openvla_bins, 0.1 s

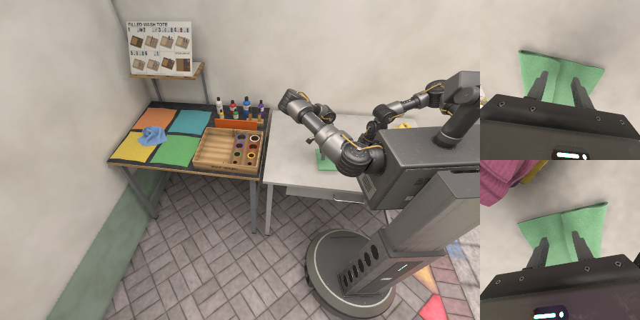R 695 -29 1358, -8 68 73, -11 72 -68, 46. L 488 -30 1373, 19 70 69, 11 -72 69, 46. Base. Camera 1855, -6 -67 -74

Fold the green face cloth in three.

129 127 128 128 128 128 107 128 127 129 128 128 128 107 128 128 128
